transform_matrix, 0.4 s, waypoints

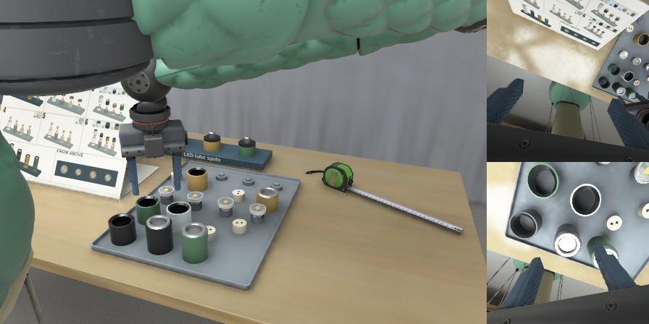R 492 -133 141, 0 0 -100, 42 -91 0, 66. L 617 173 484, 0 0 -100, 0 -100 0, 110. Camera -150 -400 511, 89 14 -43, 16 -99 1
right matrix: 0.905 0.425 0.002 0.492 0.425 -0.905 0.000 -0.133 0.002 0.001 -1.000 0.141; gripper: 0.066
left matrix: 1.000 0.001 -0.001 0.617 0.001 -1.000 0.001 0.173 -0.001 -0.001 -1.000 0.484; gripper: 0.110

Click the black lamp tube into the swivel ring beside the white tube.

right matrix: 0.894 0.448 0.001 0.481 0.448 -0.894 0.001 -0.135 0.001 0.000 -1.000 0.106
left matrix: 1.000 0.001 -0.001 0.619 0.001 -1.000 0.001 0.172 -0.001 -0.001 -1.000 0.483
